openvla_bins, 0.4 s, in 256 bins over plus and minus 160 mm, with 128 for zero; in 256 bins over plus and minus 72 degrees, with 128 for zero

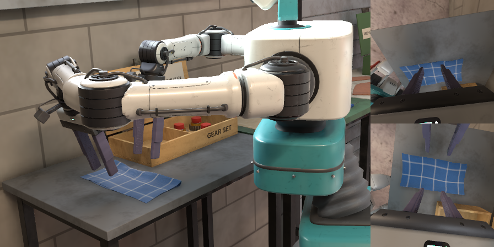R -102 74 1329, -8 99 13, -72 -15 67, 56. L -199 105 1231, 27 84 47, -72 -14 67, 56. Base. Camera 486, -5 -96 -27

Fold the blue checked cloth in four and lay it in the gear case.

126 140 127 128 128 128 112 133 137 136 128 128 128 112 128 128 128
